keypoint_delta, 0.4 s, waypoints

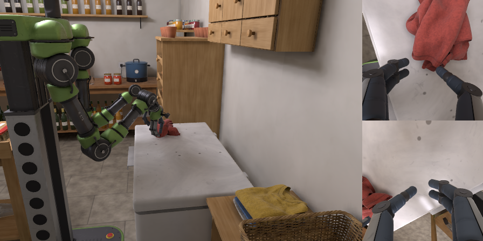R -120 533 1348, 7 99 7, -44 10 -89, 22, tips 0 -20 145, 12 19 146, -12 19 146. L -165 540 1539, 14 98 17, 99 -13 -7, 51, tips 0 35 145, 12 -34 147, -12 -33 146. Base. Camera 1484, 0 32 95, 100 -1 0

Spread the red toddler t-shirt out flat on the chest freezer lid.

R500500500t500500500i500500500m500500501 L469541541512497497509508447t500500500i500500500m500500500 B500500500
